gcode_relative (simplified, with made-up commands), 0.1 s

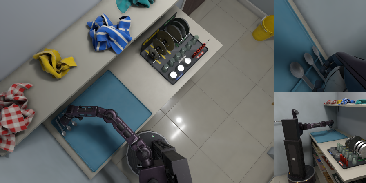R 581 -468 55, 15 -19 -97, 77 64 0, 10, tips 14 23 90, 15 55 91, 5 36 62, -8 34 55, -18 33 50. Base. Camera 82 -332 1290, -4 -21 -98, -98 18 0

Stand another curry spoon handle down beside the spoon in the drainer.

G91 G1 X0.5 Y-0.1 Z-11.6 A0.0 B0.0 C0.0 S10.5
